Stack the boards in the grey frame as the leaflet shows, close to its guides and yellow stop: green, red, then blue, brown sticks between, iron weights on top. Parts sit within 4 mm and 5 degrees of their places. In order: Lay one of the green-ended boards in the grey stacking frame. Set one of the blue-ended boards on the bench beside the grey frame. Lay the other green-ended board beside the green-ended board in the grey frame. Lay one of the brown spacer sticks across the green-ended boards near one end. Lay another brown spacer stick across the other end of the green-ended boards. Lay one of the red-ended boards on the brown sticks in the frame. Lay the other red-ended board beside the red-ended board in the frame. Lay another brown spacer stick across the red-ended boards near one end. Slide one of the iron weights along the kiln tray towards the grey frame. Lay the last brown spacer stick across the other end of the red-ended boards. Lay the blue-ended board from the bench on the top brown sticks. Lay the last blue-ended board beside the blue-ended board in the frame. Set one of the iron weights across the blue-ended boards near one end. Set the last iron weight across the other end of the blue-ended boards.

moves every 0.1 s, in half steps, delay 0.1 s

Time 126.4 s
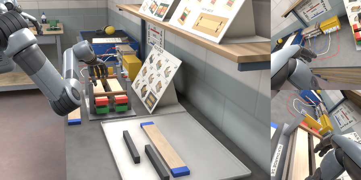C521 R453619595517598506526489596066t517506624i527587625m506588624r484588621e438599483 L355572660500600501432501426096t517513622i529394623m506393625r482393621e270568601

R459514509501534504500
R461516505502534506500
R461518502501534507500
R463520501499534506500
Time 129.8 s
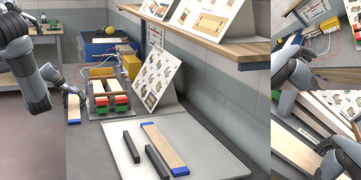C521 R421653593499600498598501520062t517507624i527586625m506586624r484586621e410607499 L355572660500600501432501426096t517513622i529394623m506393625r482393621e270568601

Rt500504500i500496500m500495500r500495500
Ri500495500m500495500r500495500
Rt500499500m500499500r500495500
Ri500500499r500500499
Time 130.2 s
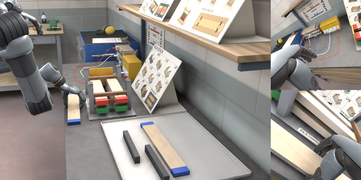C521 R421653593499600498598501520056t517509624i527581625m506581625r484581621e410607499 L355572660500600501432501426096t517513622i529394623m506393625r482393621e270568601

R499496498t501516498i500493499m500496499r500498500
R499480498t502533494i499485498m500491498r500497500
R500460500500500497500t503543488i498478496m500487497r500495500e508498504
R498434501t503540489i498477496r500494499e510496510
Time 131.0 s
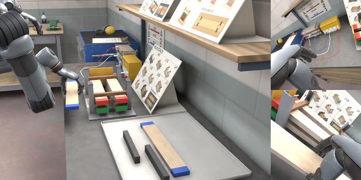C521 R420629594500600499598500521052t516512624i527580625m506580625r484580621e411605504 L355572660500600501432501426096t517513622i529394623m506393625r482393621e270568601

R508398514500498500500e519480546
R526406520e509478547
R545418526500498500500e493478546
R563444532e526474540
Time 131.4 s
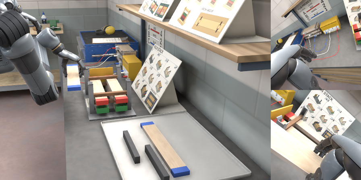C521 R426608598500600499597501522052t516512624i527580625m506580625r484580621e412601514 L355572660500600501432501426096t517513622i529394623m506393625r482393621e270568601

R580470537500498500500e560470532
R591490538e557472521
R590504537502498499500
R571510529502498499500
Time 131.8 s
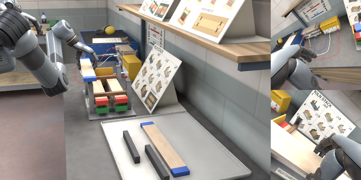C521 R442605605499600498597501523052t516512624i527580625m506580625r484580621e421596519 L355572660500600501432501426096t517513622i529394623m506393625r482393621e270568601

R549508520
R523504510
hold
R502500499t505543488
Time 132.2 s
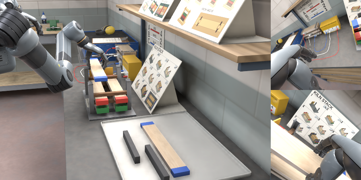C521 R451606609500600499597501524052t516512624i527580625m506580625r484580621e425593521 L355572660500600501432501426096t517513622i529394623m506393625r482393621e270568601

hold
R502502499
R500512497
R502526496
R503544498
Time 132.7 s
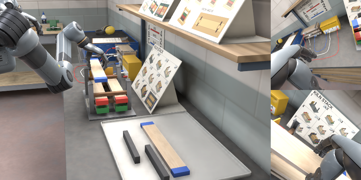C521 R451607609500600499597501524052t517512624i527580625m506580625r484580621e425594520 L355572660500600501432501426096t517513622i529394623m506393625r482393621e270568601

R502558499
R498560501e504510482
R498554504e519500485
R500542503e521496488
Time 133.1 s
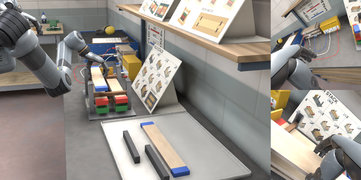C521 R451621609500600499597500524052t517512624i527580625m506580625r484580621e426596516 L355572660500600501432501426096t517513622i529394623m506393625r482393621e270568601

R498526501e514498492
R500512500e506500495
Re503500498
hold
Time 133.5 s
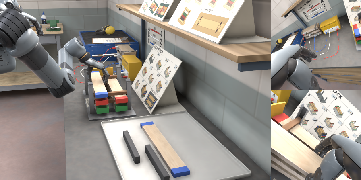C521 R451626609500600499597500524052t517512624i527580625m506580625r484580621e428595515 L355572660500600501432501426096t517513622i529394623m506393625r482393621e270568601

hold
Rt503533493i499482497m500489498r500495500
R500498500t501512499i500494499m500496499r500498500e512496499
Rt500499500i500501500m500501500r500501500e519492498
R500498500t500499500i500501500m500501500r500502500
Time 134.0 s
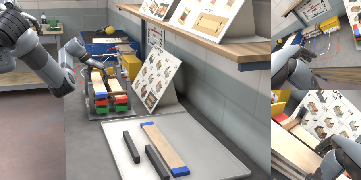C521 R451626609500600499597501524052t517511624i527580625m506580625r484580621e429595515 L355572660500600501432501426096t517513622i529394623m506393625r482393621e270568601

R500496500t500499500i500502500m500502500r500502500e513492497
R500492500t500499500i500502500m500502500r500503500e517490499
R500480500t500495499i501506500m500506500r499506500e511492501
R500466497t500491499i501509500m500509500r499510500e507494502
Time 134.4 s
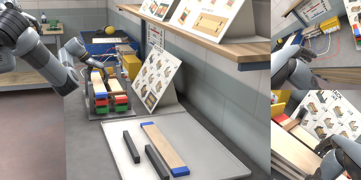C521 R451625609500600499597500524058t517508624i527583625m506583625r484583621e433593515 L355572660500600501432501426096t517513622i529394623m506393625r482393621e270568601

R509454485t500493500i501507500m500507500r499507500
R519450470t500498500i500502500m500503500r500502500
R535462445500500500500t500502500r500499500
R549476423t500503500i500499500
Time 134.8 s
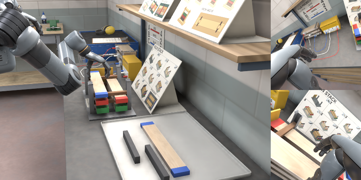C521 R453616606500600499597500524073t517501623i528590625m506590625r483591621e435592514 L355572661500600501432501426096t517513622i529394623m506393625r482393621e270568601

R558492412
R559504410e526512413
R558512412
R558514412500498500500
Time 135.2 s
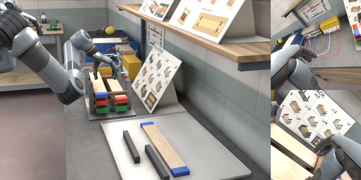C521 R465613588500600500597500524069t517504623i527589625m506590625r484590621e440596497 L355572660500600501432501426096t517513622i529394623m506393625r482393621e270568601

R558518414
R559522413
R558524412e502492412
R558526414e501486413
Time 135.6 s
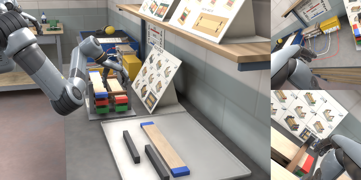C521 R479618566500600500597501525069t517504623i527589625m506590625r484590621e442596472 L355572660500600501432501426096t517513622i529394623m506393625r482393621e270568601

R558526414499500498500
R558526414499498498500
R558528414
R558528414
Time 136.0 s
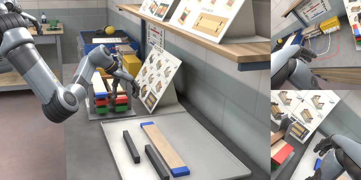C521 R491623549500600499597500526069t517504623i527589625m506590625r484590621e440594458 L355572660500600501432501426096t517513622i529394623m506393625r482393621e270568601

R558530414
R558530414e487474441
R558530414
R557528417500498500500
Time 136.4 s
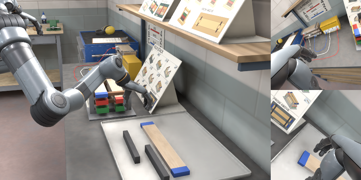C521 R503630530500600499596500526069t517504623i527589625m506590625r484590621e437589444 L355572660500600501432501426096t517513622i529394623m506393625r482393621e270568601

R558530414
R558530414
R556530419
R552528424e498478478
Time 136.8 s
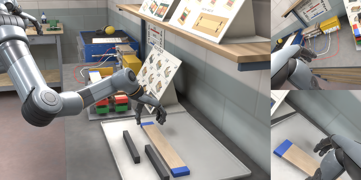C521 R516636511500600499596501528069t517504623i527589625m506590625r484590621e434584436 L355572660500600501432501426096t517513622i529394623m506393625r482393621e270568601

R542522437
R531514455
R514508476
hold
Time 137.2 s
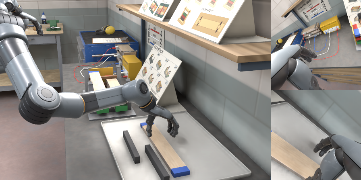C521 R526641497500600500596501527069t517504623i527589625m506590625r484590621e434580432 L355572660500600501432501426096t517513622i529394623m506393625r482393621e270568601

R500500500
hold
Rt500501500r500499500
R500508500t500505500i500497500m500499499
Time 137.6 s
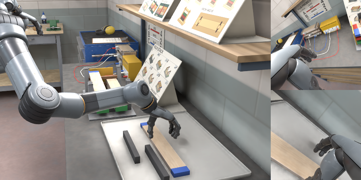C521 R526641497500600499596500527069t517504623i527589625m506590625r484590621e434580432 L355572660500600501432501426096t517513622i529394623m506393625r482393621e270568601

R498516501499498498500t500502500i500499500m500498500
R498526501i500499500r500499500
R498532501t500499500
R498532501
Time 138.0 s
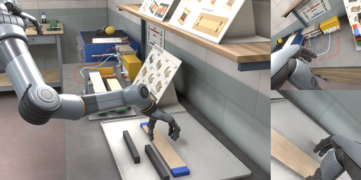C521 R526646497501600499596500528065t517506623i527588625m506588625r484589621e434582434 L355572660500600501432501426096t517513622i529394623m506393625r482393621e270568601

R500526500
R500520500
R500516500
hold
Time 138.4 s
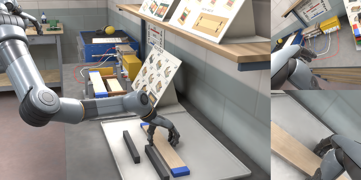C521 R526651497500600499596500528065t517506623i527588625m506588625r484588621e433584435 L355572660500600501432501426096t517513622i529394623m506393625r482393621e270568601

hold
hold
R500500500t500506500i500495500m500495500r500495500
R500502500
Ri500495500m500495500
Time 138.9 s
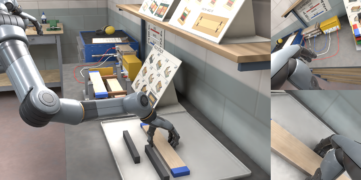C521 R526652497501600499596500528061t517508623i527585625m506586625r484586621e433585436 L355572660500600501432501426096t517513622i529394623m506393625r482393621e270568601

Rt500505500i500495500m500495500r500495500
Rt500499500i500499500m500499500r500495500
Rt501515499i499492500m500496499r500495500
Rt502532494i499484498m500492498
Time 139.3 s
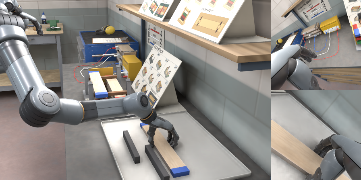C521 R526652497501600499596500528055t517510623i527582625m506582625r484581621e433585436 L355572660500600501432501426096t517513622i529394623m506393625r482393621e270568601

R500496500t504544488i498478496m500489497r500495499
R500480500r500494499
R498456501t504542487i498476495m500486497
R496430508i498475495
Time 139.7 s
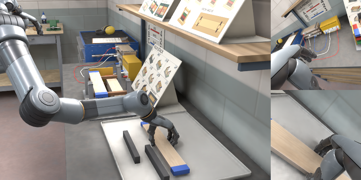C521 R526648497501600499596500528052t517513624i527581625m506582624r484582621e433583434 L355572660500600501432501426096t517513622i529394623m506393625r482393621e270568601

R491408517
R485400532e519468485
R479404547e525474496
R474412561e527486509
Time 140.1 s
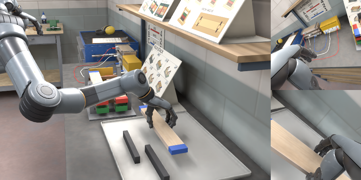C521 R523627504501600499596500528052t517513624i527581625m506582624r484582621e437577431 L355572660500600501432501426096t517513622i529394623m506393625r482393621e270568601

R470420572e532492521
R466430580500502500500e537496532
R462438585
R461444589
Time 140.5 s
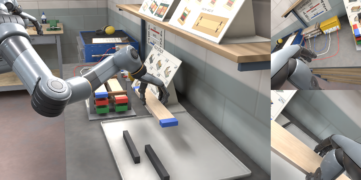C521 R515612521501600499596499527052t517513624i527581625m506582624r484582621e444577438 L355572660500600501432501426096t517513622i529394623m506393625r482393621e270568601

R459452593
R457462594501500502500
R457470597
R457478597
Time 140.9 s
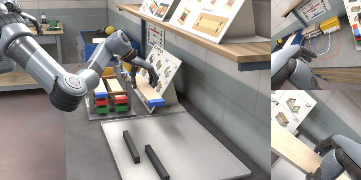C521 R506603542501600499596500526052t517513624i527581625m506582624r484582621e453579452 L355572660500600501432501426096t517513622i529394623m506393625r482393621e270568601

R454484600
R455488598
R454492600501502502500e517504593
R454494600
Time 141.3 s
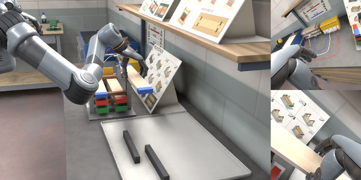C521 R498601561500600499597500526052t517513624i527581625m506582624r484582621e457581467 L355572660500600501432501426096t517513622i529394623m506393625r482393621e270568601

R454496600
R454500600
R455502598
R452506601500500500500
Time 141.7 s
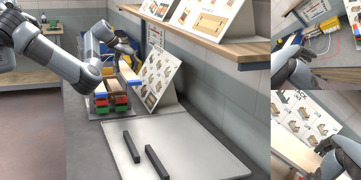C521 R486601586500600499597500525052t517513624i527581625m506582624r484582621e457581494 L355572660500600501432501426096t517513622i529394623m506393625r482393621e270568601

R454508600
R455514596e479482587
R459518590e476480580
R469516570e475486562
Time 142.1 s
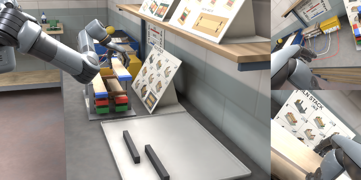C521 R477604608500600498597500525052t517513624i527581625m506582624r484582621e452578514 L355572661500600501432501426096t517513622i529394623m506393625r482393621e270568601

R475512550e479490544
R488508524e489494521
hold
hold
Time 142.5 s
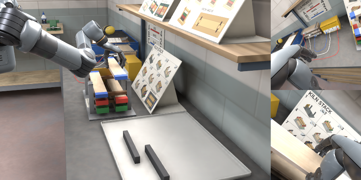C521 R473606615500600498597500525052t517513624i527581625m506582624r484582621e449576520 L355572661500600501432501426096t517513622i529394623m506393625r482393621e270568601

R500498497
R500498500500502500500
hold
R499506498
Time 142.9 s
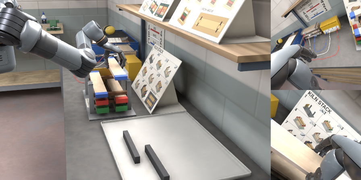C521 R474606615500600499597500524052t517513624i527581625m506582624r484582621e449576520 L355572660500600501432501426096t517513622i529394623m506393625r482393621e270568601

R501518494502500499500
R502534493
R502552496
R501560502
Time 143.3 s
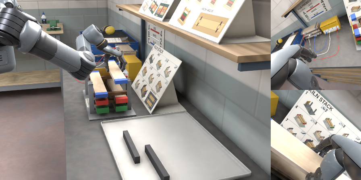C521 R474614614501600499597500524052t517513624i527581625m506582624r484582621e448579518 L355572660500600501432501426096t517513622i529394623m506393625r482393621e270568601

R498560504
R498548504
R498534501
R500520500
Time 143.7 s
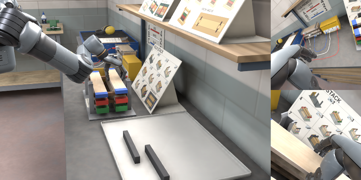C521 R474625615501600499597500524052t517513624i527581625m506582624r484582621e445582518 L355572661500600501432501426096t517513622i529394623m506393625r482393621e270568601

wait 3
Rt501522496i499487498m500493499r500497500
Rt501500500i500499500m500499500r500499500
R499496498t500499500i500501500m500501500r500501500
Rt500499500i500502500m500502500r500502500
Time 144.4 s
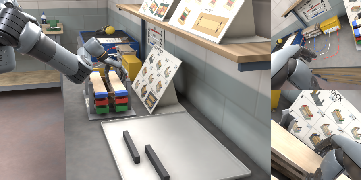C521 R474626615501600499597500524054t517511624i527582625m506582625r484582621e445582518 L355572660500600501432501426096t517513622i529394623m506393625r482393621e270568601

R500496500t500499500i500503500m500503500r500503500
R500494500t500499500i500503500m500503500r500504500
R500482500t500491499i501508500m500508500r499508500
R501468494t500492500m500508500r499508500e513490497
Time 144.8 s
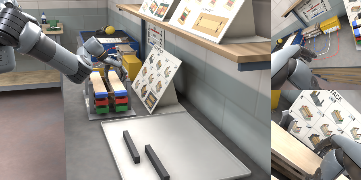C521 R474625615501600499597500524060t517509624i527585625m506585625r484585621e445582518 L355572660500600501432501426096t517513622i529394623m506393625r482393621e270568601

R497454477t500495500i500504500m500505500r500504500
R496450455i500499500m500499500r500500499
R495456428m500498500r500498500
R496466407t500501500i500499500r500499500
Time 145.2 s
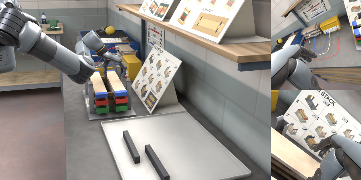C521 R473616610501600500597499524072t517502623i528590625m506591625r483591621e449581514 L355572661500600501432501426096t517513622i529394623m506393625r482393621e270568601

R501480398t500501500
R507490395e517516405
R516500396
R523508396
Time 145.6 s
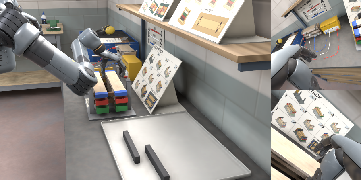C521 R474611586501600500597499524070t517503623i527589625m506590625r484590621e453587489 L355572660500600501432501426096t517513622i529394623m506393625r482393621e270568601

R528514397
R532518401498500501500
R535522405e494486398
R539524404
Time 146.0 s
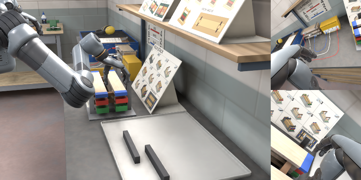C521 R480614563500600500597500525070t517503623i527589625m506590625r484590621e452586466 L355572660500600501432501426096t517513622i529394623m506393625r482393621e270568601

R540526405498498501500
R540528408
R540530408
R541530410e473462417
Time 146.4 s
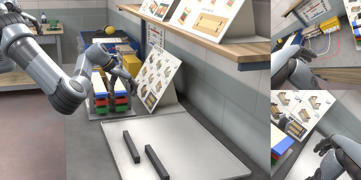C521 R488619545500600499597501526070t517503623i527589625m506590625r484590621e448582450 L355572660500600501432501426096t517513622i529394623m506393625r482393621e270568601

R540528408
R540528408
R539530406
R539528406500498500500
